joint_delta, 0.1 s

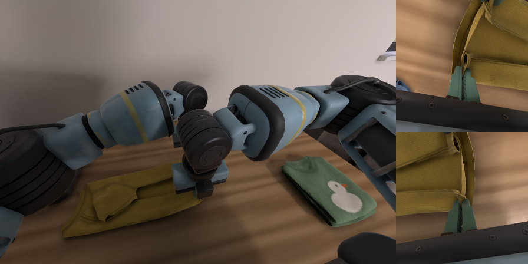R joints 136 28 -92 124 92 -87 97, 414 -72 823, 11 0 -99, -1 -100 0, 4. L joints 129 -5 -86 65 95 -96 -110, 532 -86 822, -8 1 -100, 1 100 1, 4. Torso joints 254. Base. Head -16 38. Camera 242 -23 1166, 76 -21 -62, -27 -96 0

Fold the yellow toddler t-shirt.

R526496513491534491496498 L508500530498495470501496 T499 B500500500
